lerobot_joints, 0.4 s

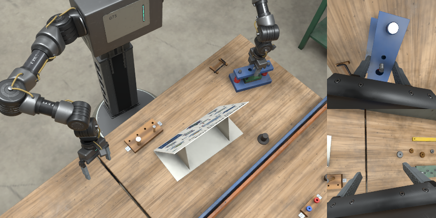R joints 107 53 -116 112 -67 -18 -57, 561 -390 271, 40 -11 -91, 35 -90 26, 110. L joints 87 67 -119 89 -58 -1 8, 439 550 100, 0 0 -100, 97 -24 0, 56. Torso joints 908. Base. Camera 1124 -447 1679, -40 26 -88, 53 85 1
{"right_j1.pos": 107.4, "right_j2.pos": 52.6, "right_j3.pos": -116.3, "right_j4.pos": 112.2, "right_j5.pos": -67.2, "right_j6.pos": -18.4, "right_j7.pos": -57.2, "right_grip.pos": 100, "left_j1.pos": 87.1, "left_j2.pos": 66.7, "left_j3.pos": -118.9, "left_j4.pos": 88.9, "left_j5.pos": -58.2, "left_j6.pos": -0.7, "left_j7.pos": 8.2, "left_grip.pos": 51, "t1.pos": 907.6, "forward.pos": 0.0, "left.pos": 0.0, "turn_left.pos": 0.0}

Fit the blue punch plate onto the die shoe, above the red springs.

{"right_j1.pos": 107.4, "right_j2.pos": 52.6, "right_j3.pos": -116.3, "right_j4.pos": 112.2, "right_j5.pos": -67.2, "right_j6.pos": -18.4, "right_j7.pos": -57.2, "right_grip.pos": 100, "left_j1.pos": 86.9, "left_j2.pos": 66.7, "left_j3.pos": -118.9, "left_j4.pos": 88.6, "left_j5.pos": -58.2, "left_j6.pos": -0.5, "left_j7.pos": 8.0, "left_grip.pos": 65, "t1.pos": 907.8, "forward.pos": 0.1, "left.pos": 0.0, "turn_left.pos": 0.0}
